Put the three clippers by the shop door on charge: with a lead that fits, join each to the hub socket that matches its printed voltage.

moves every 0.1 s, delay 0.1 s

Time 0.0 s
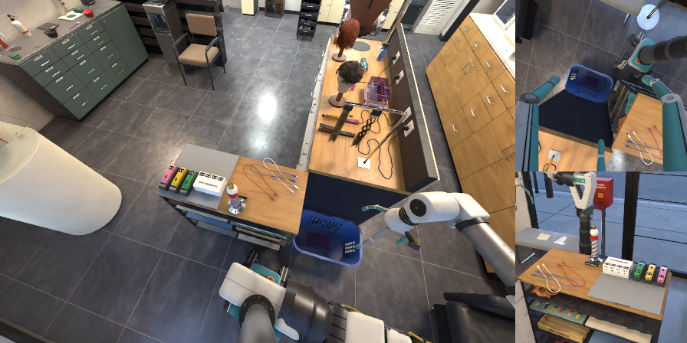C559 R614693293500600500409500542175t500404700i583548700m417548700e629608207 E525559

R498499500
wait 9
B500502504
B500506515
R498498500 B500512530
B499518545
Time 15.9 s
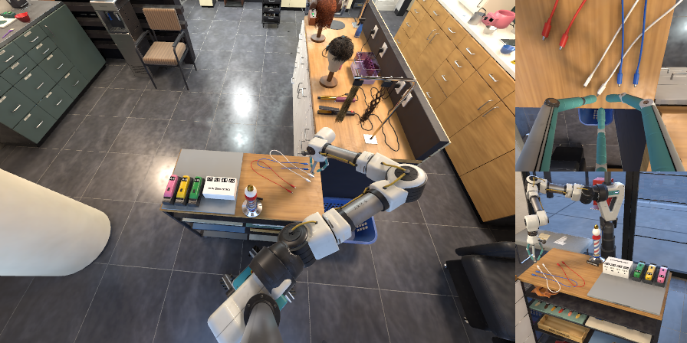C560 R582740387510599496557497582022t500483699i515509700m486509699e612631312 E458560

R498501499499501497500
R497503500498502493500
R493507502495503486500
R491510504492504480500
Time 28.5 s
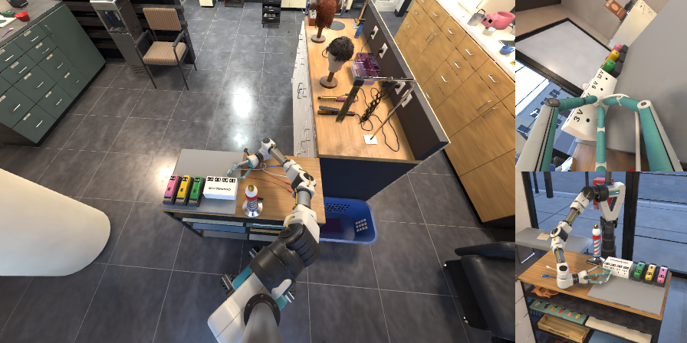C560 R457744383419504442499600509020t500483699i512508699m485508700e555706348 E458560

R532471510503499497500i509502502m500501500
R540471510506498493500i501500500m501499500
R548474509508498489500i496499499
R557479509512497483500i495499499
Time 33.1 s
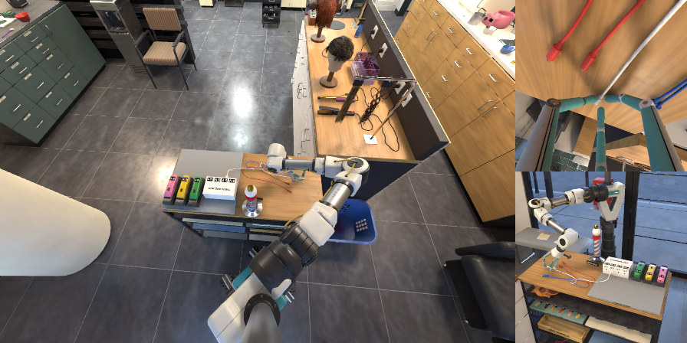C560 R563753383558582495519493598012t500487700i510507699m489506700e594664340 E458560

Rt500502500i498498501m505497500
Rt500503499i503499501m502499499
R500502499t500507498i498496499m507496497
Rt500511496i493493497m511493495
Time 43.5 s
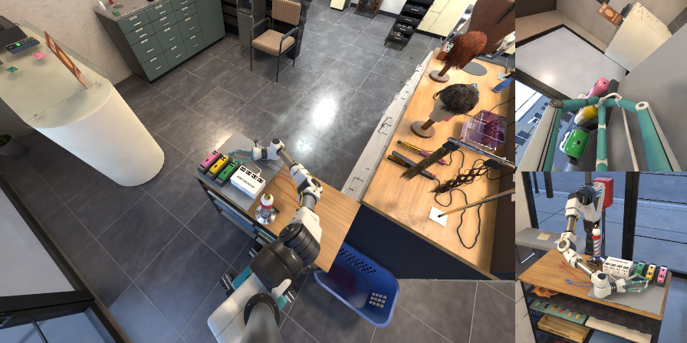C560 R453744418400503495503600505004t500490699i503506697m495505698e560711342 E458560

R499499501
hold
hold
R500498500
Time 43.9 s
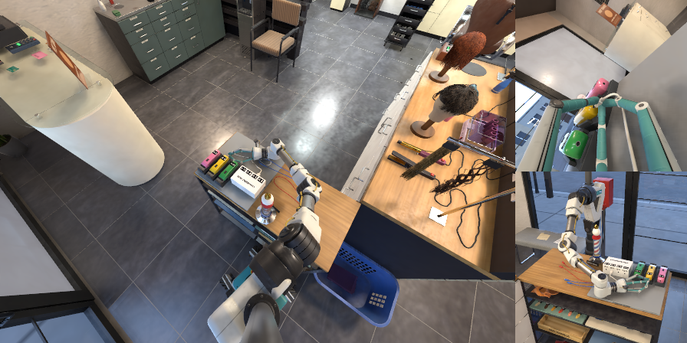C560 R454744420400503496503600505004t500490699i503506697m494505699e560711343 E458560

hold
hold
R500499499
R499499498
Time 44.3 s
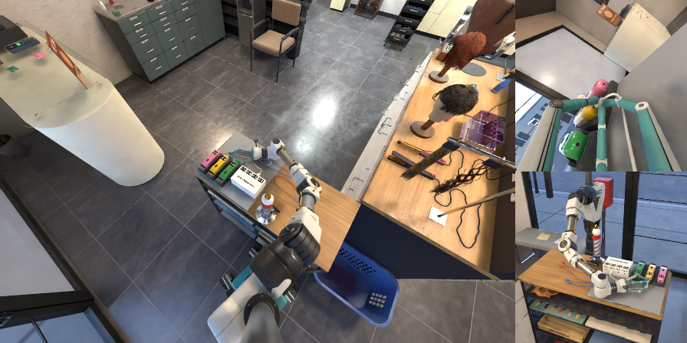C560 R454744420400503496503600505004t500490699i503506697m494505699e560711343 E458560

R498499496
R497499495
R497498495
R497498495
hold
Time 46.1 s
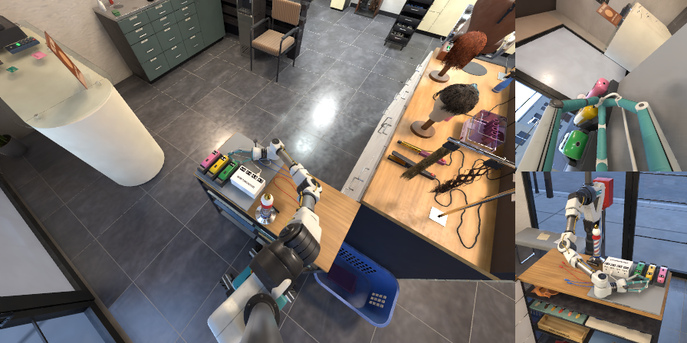C560 R453744419400503496503600505003t500490699i503506697m495505699e560711342 E458560

R502499500
R503499499
R504499498
hold
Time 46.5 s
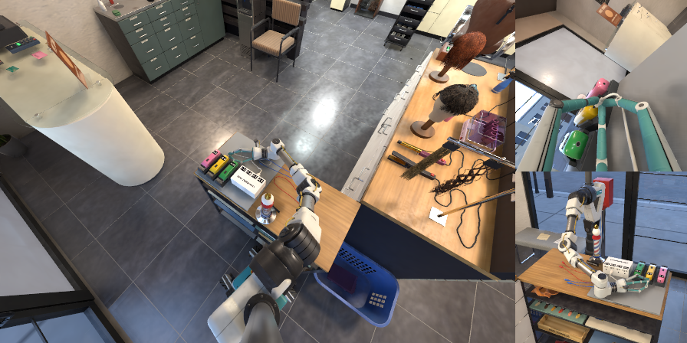C560 R454744419400503496503600505004t500490699i503506697m495505699e561711342 E458560

hold
hold
R502499499
hold
hold
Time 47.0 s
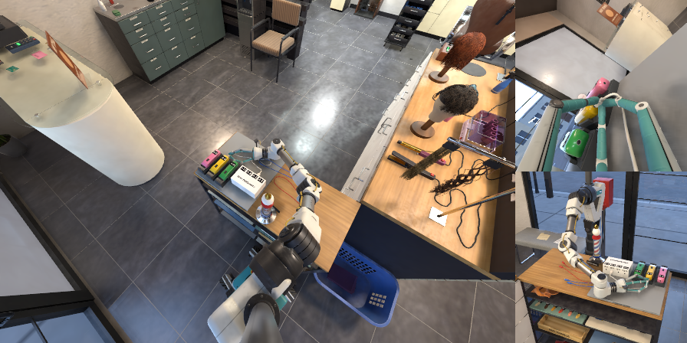C560 R454744419400503495502600505004t500490699i503506697m495505699e561711342 E458560

R501499498
hold
R499500496
R498500495
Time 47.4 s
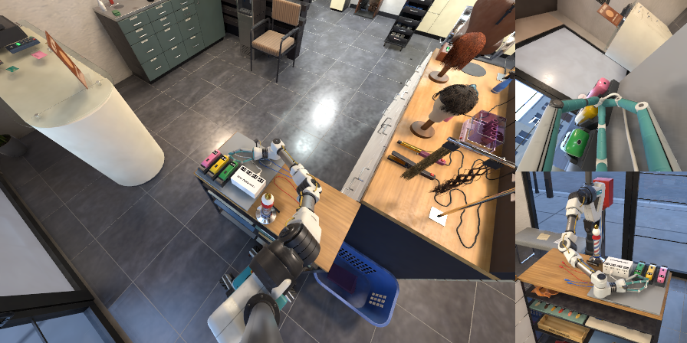C560 R454744419400502495502600505003t500490699i503506697m495505699e561711342 E458560

R498500494
R498499494
R498499495
hold
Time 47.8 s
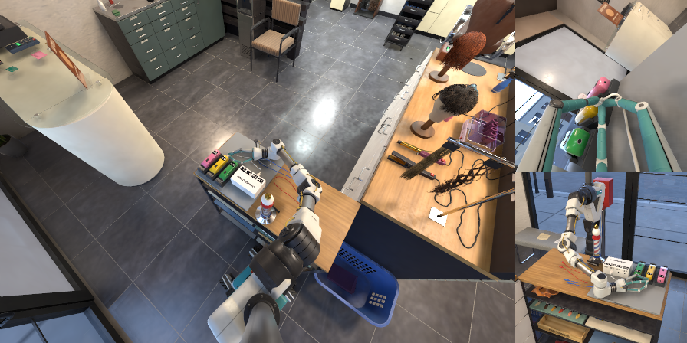C560 R454744418400503495502600505003t500490699i503506697m495505699e561711342 E458560

hold
R497499495
R496499494
hold
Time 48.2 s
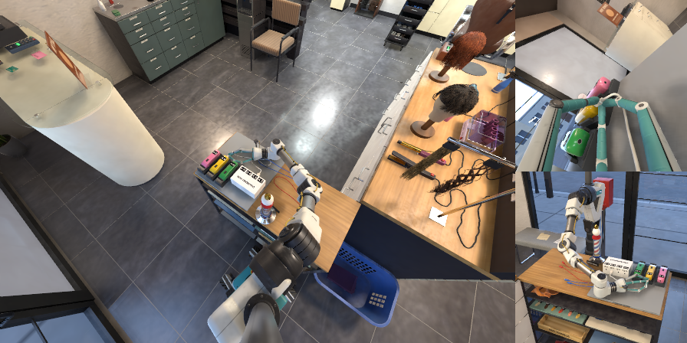C560 R453744418400503495502600505003t500490699i503506697m495505699e561711341 E458560

R495500493m514490493
hold
hold
hold
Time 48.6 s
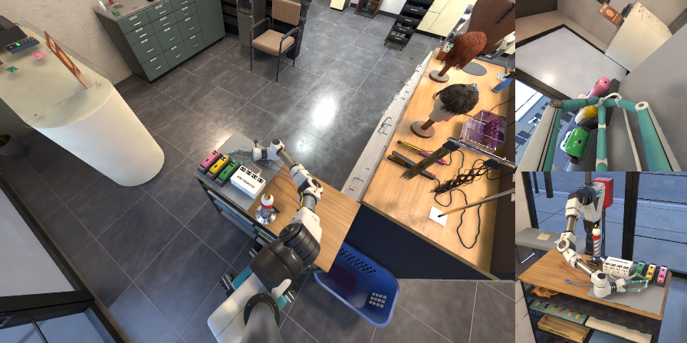C560 R453744417400503495502600505003t500490699i503506697m495505699e561711341 E458560

Rt500521491i482485490m521486488
R495499493t500523491i480484489m523484487
R493500491i479484489m523484487
R492500490m523484487
R491500489
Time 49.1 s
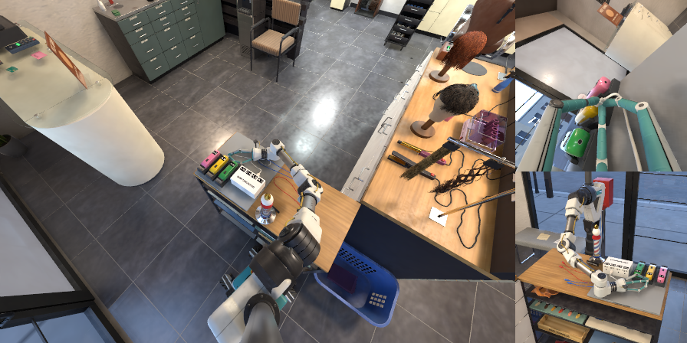C560 R452744417400503496502600505003t500490699i503506697m496505698e561711340 E458560

R491500488
R492500490
R492500490
hold
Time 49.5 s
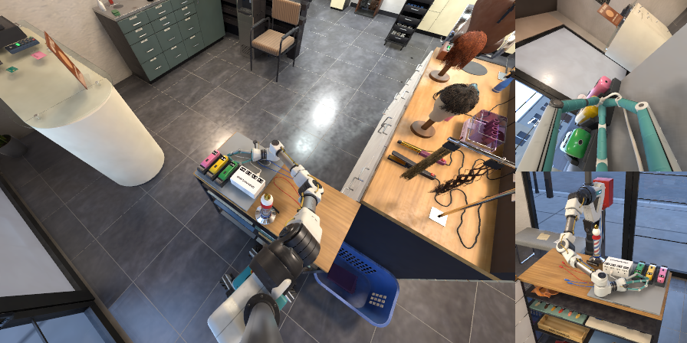C560 R451744416400502496502600505003t500490699i503506697m496505698e561711339 E458560

hold
R494500491
R496500493
R498500495
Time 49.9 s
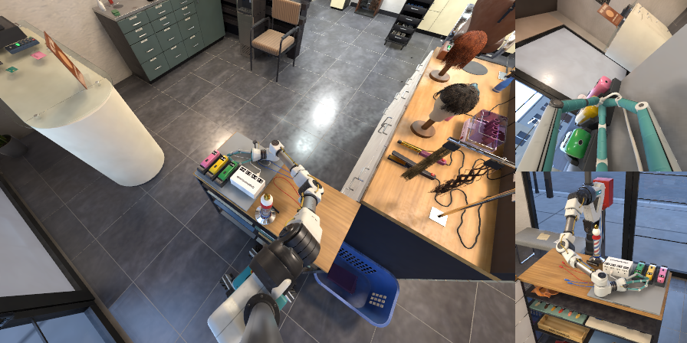C560 R451744416400502496502600505003t500490699i503506697m496505698e561711339 E458560

R500500497
R501500499
R502500500
hold
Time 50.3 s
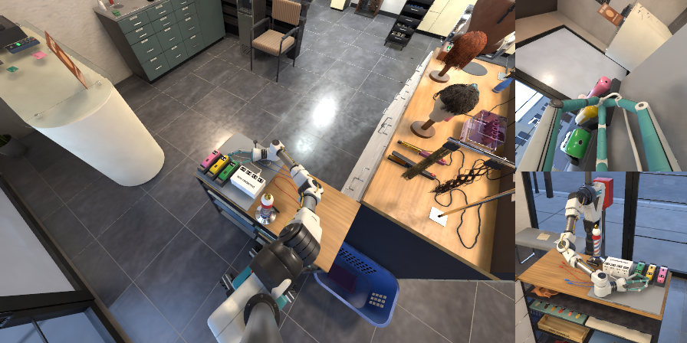C560 R453744417400502496502600505003t500490699i503506697m496505698e562711341 E458560

hold
hold
R503500499t500520492i482486490m521486489
R505499499t500510496i493492496m509493495
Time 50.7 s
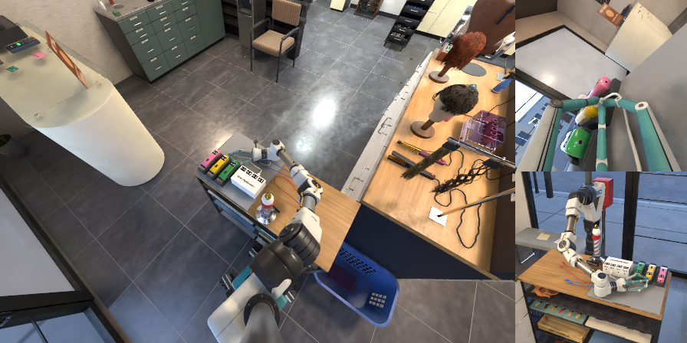C560 R453744418400502496502600505003t500490699i503506697m495505698e562712341 E458560

R509498498t500498500i506500501m495500500
R513496497t500494500i511502502m491503501
R519490496t500494500i511502502e510500497
R523482496i508502501m494503501e514500493
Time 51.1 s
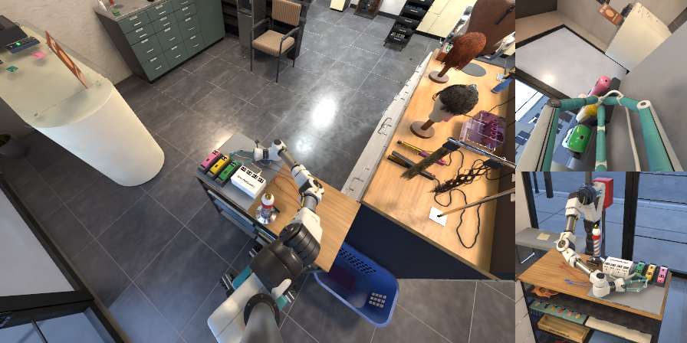C560 R457743417400502495502600505017t500484699i512508699m488507699e565711340 E458560

R524474495t500499501i503501501m498501501e520496493
R524469495e521494493
R520473495t500501500i499500500e517495495
R514479496e509499496
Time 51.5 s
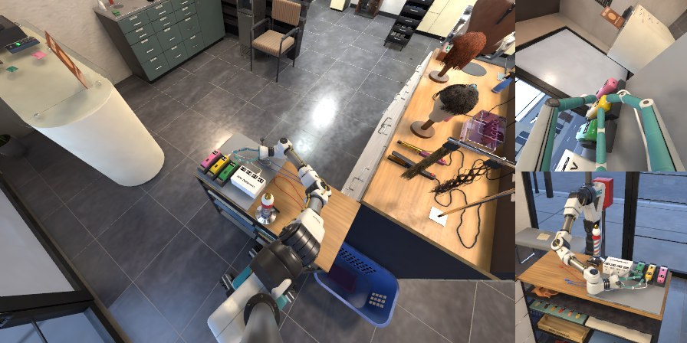C560 R465734416400502495502600505022t500483700i515509700m486508700e573709337 E458560

R507488497e502501498
Re498502500
hold
hold
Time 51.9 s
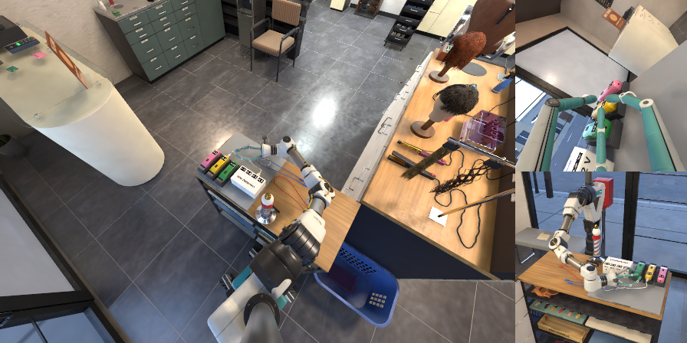C560 R467732416400502495501600505021t500484699i515509700m486508700e574709336 E458560

hold
hold
R501498498
hold
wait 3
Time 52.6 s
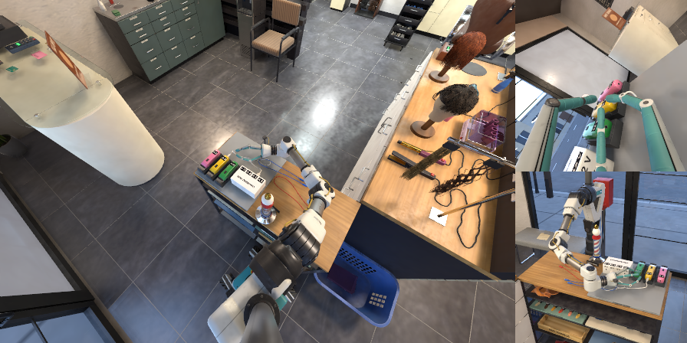C560 R467732416400501495501600505021t500484699i515509700m486508700e574709336 E458560

B501502497
B505506489
B511512478
B518518466
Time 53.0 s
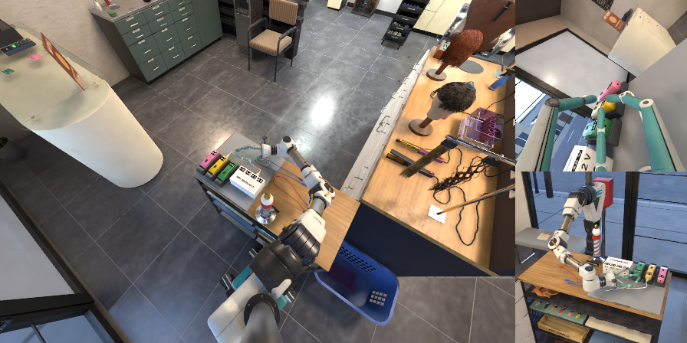C560 R466732415400501495501600505021t500484699i515509700m486508700e573709335 E458560

B523523454
B528528444
B532531437
B536534430
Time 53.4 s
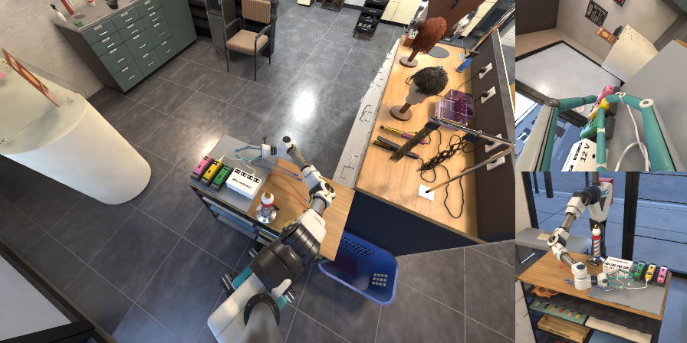C560 R466732415400502495501600505021t500484699i515509700m486508700e573709335 E458560

B539536425
B541537422
B541537421
B540537422
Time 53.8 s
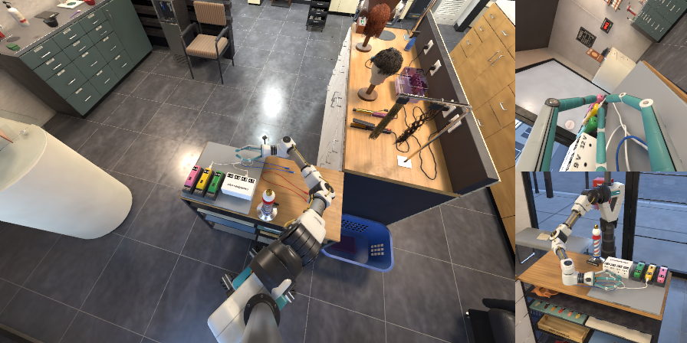C560 R467732415400502495501600505021t500484699i515509700m486508700e575709336 E458560

B538536425
B536534430
B533531436
B528527444
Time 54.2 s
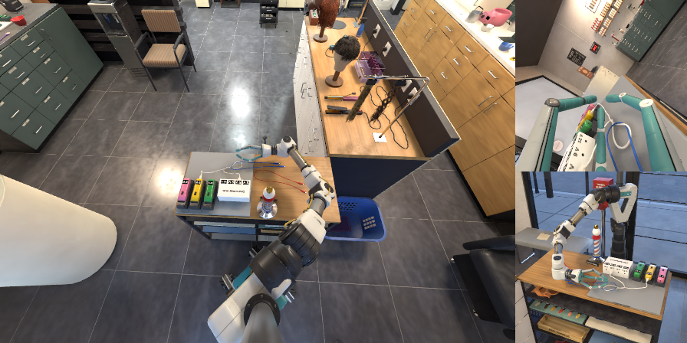C560 R468732416400502495501600505021t500484699i515509700m486508700e575709337 E458560

B523522454
B518517465
B512512476
B505506488
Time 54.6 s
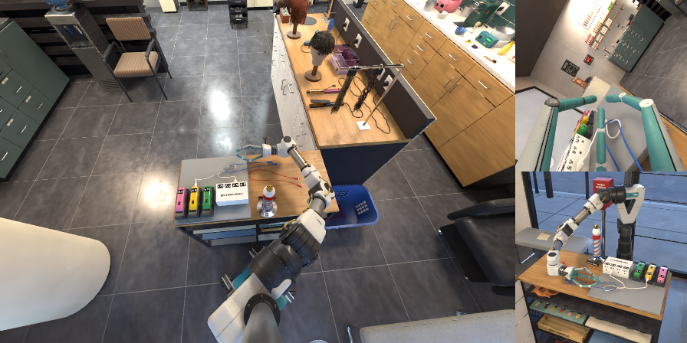C560 R468732416400502495501600505021t500484699i515509700m486508700e576709337 E458560

hold
hold
hold
hold
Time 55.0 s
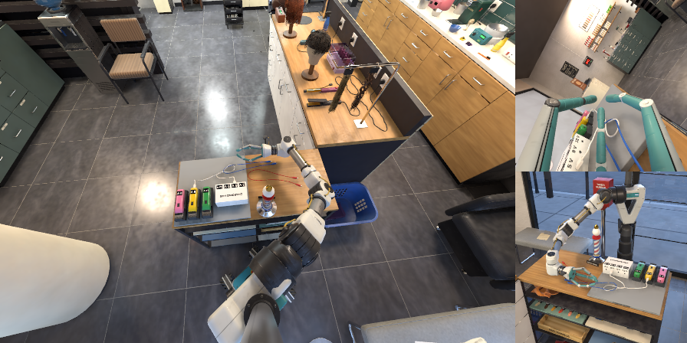C560 R468732416400501495501600505021t500484699i515509700m486508700e574709336 E458560

hold
hold
hold
hold
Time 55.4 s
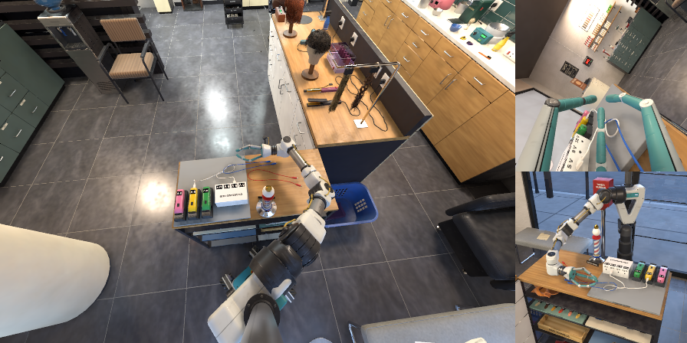C560 R467732416400501495501600505021t500484699i515509700m486508700e574709336 E458560

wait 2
R498497497502499499500
R495495495506497498500
R491492492512495497500e496492508
R488490490519492495500e497487512
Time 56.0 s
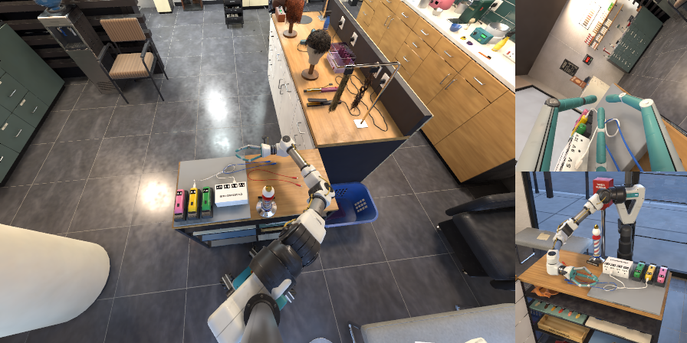C560 R466731414400504493503599511021t500484699i515509700m486508700e574708337 E458560

R486487487525489493500e497482515
R485485484531486491500e498478517
R487485482537483490500e499472518
R490486480543480490500e500468519
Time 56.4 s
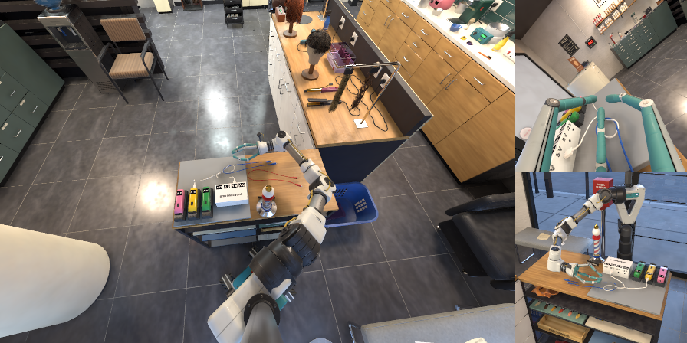C560 R461728409403518481507589545021t500484699i515509700m486508700e574700342 E458560

R496488481547476489500e501463519
R503490482550473489500e504460517
R513493484551470488500e506458515
R523495486552467488500e510456511
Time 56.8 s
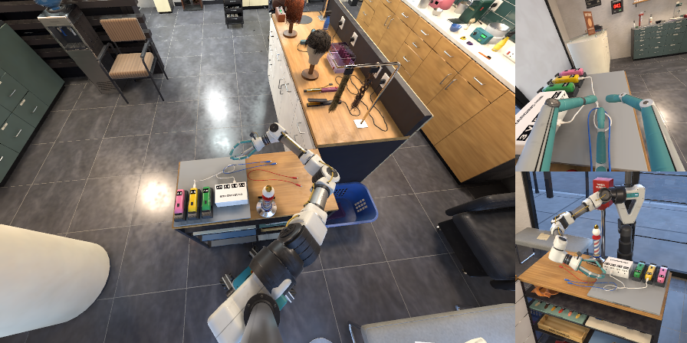C560 R462727402415544471495548587021t500484699i515509700m486508700e577686348 E458560

R534497490552463488500e513454506
R544498493551460487500e517454501
R554499496548458486500e520456496
R563500497545457485500e524460490
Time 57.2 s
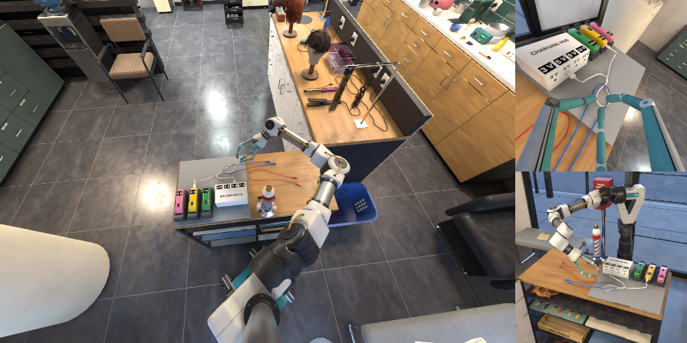C560 R478728400438574474456494590021t500484699i515509700m486508700e583670348 E458560

R569500497540456485500e526463486
R574501496536455484500e528468481
R576501494531456484500
R576502491525457484500
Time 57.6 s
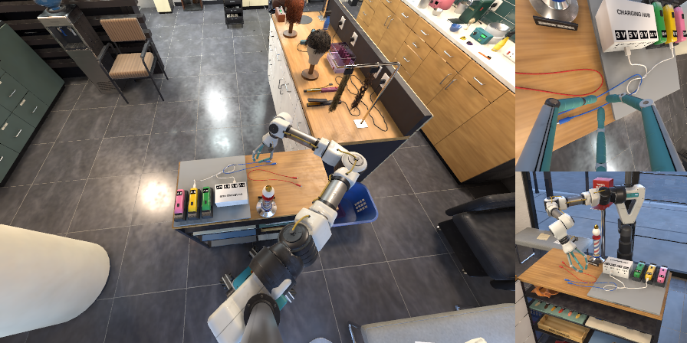C560 R504731400464592487415474546021t500484699i515509700m486508700e593657342 E458560

R573503488520458485500
R568505484516460486500
R562507481513462487500e525487471
R555507479510465489500e526506469
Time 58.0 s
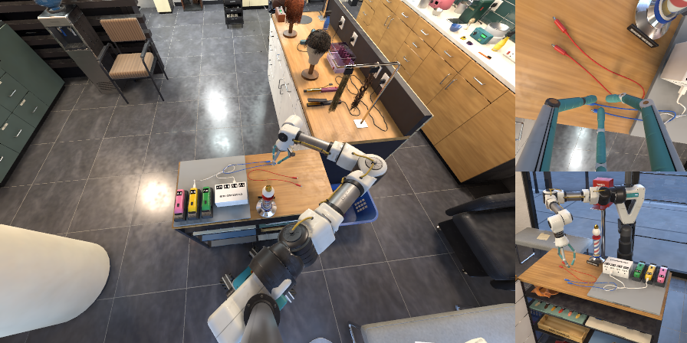C560 R530733397485599496401485496021t500484699i515509700m486508700e602648332 E458560

R548508477507468490500e524520471
R542510476505470492500e520519473
R535511476503472493500e519514473
R527511478502477494500e513511480
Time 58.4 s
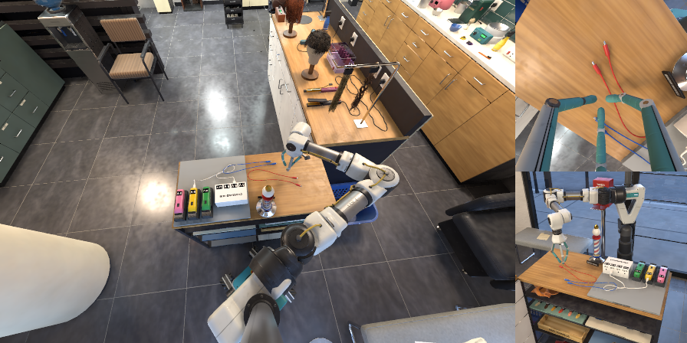C560 R545736390495600500408496461021t500484699i515509700m486508700e610653322 E458560

R519508483501483496500e508507486
R513505487500488497500e506505490
R508503491500492498500e504503493
R504501494
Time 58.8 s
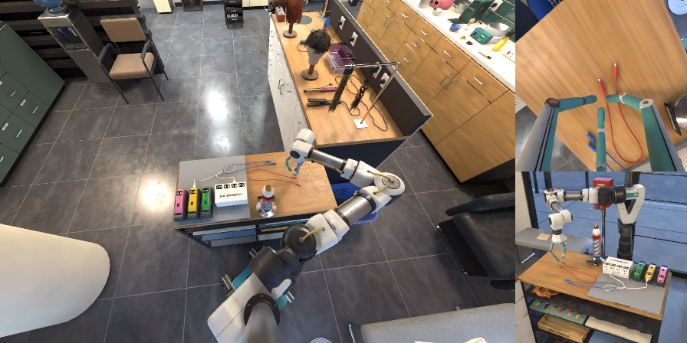C560 R551739386500600500416500445021t500484699i515509700m486508700e612655317 E458560

hold
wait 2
R499502499t500496500i503501500m497502500
R500506499t500495500i504502500m496502500
R500514499
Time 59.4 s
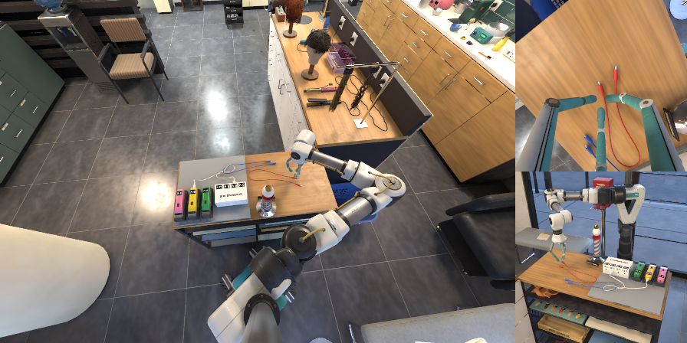C560 R552740385500600500417500444025t500481699i516509700m484509700e613655317 E458560

R501521499
R501525498
R501524499501501500500
R501520499
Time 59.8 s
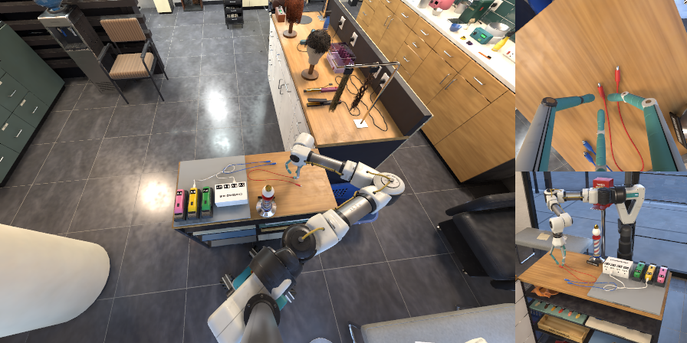C560 R552747385500600500417500445030t500479699i519511700m482510700e612655318 E458560

R500516499
R500512498
R499507499
R500503498
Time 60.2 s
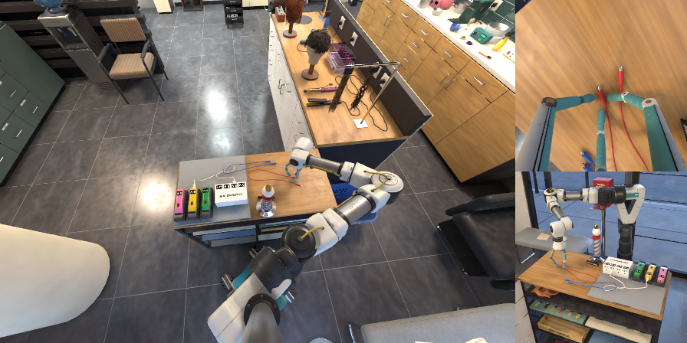C560 R552753385500600500416500445030t500479699i519511700m482510700e612655319 E458560

hold
R500500498m499501500
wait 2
Rt500505500i495497500m505497500
Rt500511500i491495500m509495500
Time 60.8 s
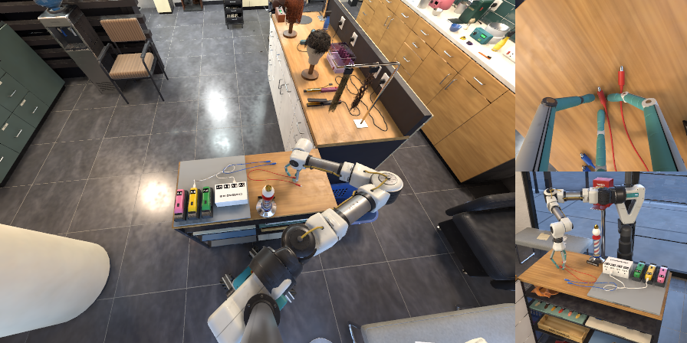C560 R552754385500600500416500445028t500480699i518510699m482510700e612654319 E458560

R500499499t500503499i495497499m505497499
Rt500508497i489494496m511494496
Rt500511496i485491494m515492494
hold
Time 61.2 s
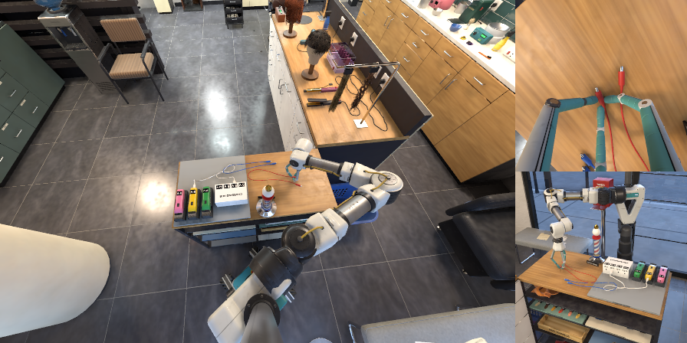C560 R552754385500600500416500445008t500489698i511507699m493502697e612654319 E458560

hold
hold
R499499498
R499500498
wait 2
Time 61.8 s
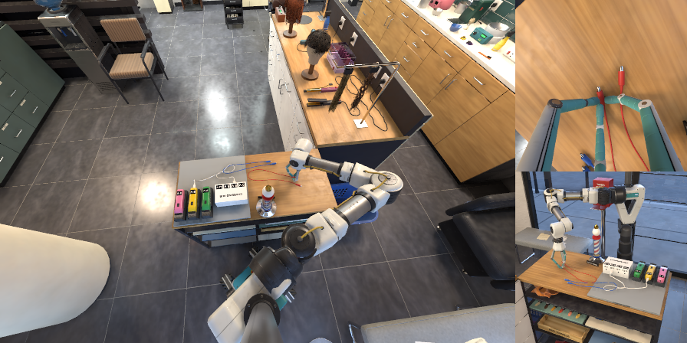C560 R552754385500600501416500445006t500491697i511507699m494501696e611654319 E458560

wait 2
R500499499
R500497499
R500492499
R499484499t500504499i491494497m504501499e502503497
R499476498
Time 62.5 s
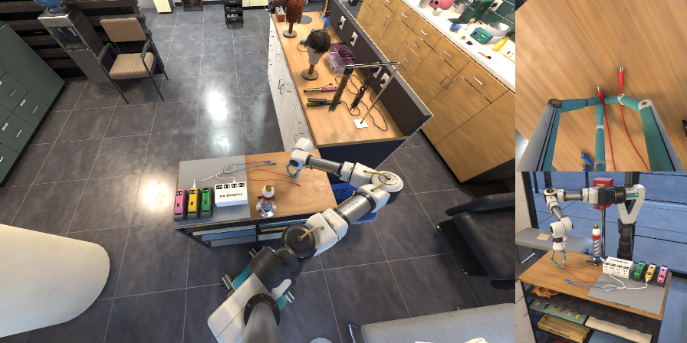C560 R552752385500600500416500445007t500491698i511508699m494501697e612655318 E458560

R500470498
R501470498i490493496m505500499
R500474499
R499482499
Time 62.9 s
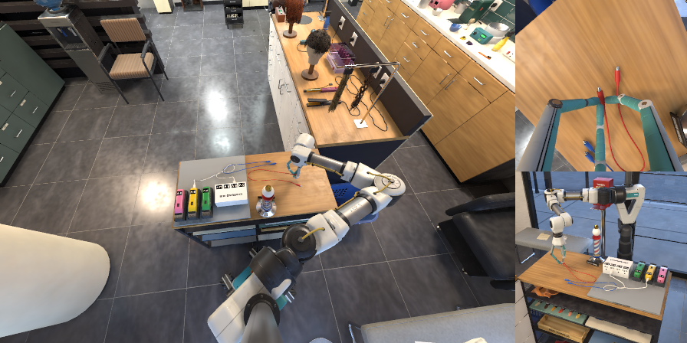C560 R552743385500600501416500445007t500491698i511508699m494501697e613655316 E458560

R499490499
Ri489492496m506499498
hold
hold
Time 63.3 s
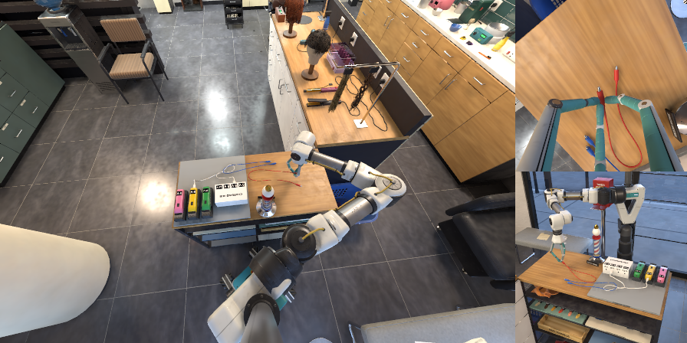C560 R552741385500600500416500445007t500490698i511508699m494501697e613655316 E458560

Rt500505499
hold
R497498499500501501500m507499498
R492498499499503502500t500505498i489491495
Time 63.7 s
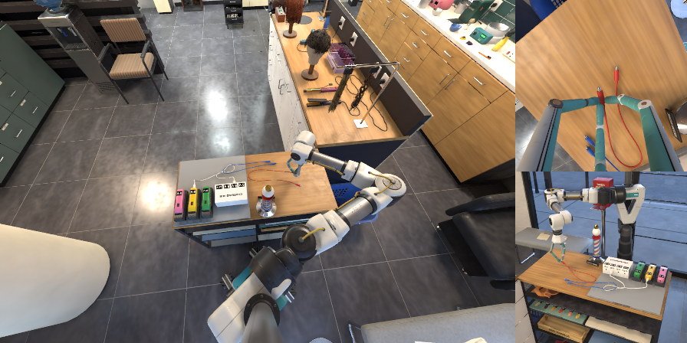C560 R552741385500600500416500445007t500491698i511508699m494501697e613655316 E458560

R482496501499508504500t500506498i488491495m508499498
R469495502498514506500
R457493504497519509500
R447492506496523511500
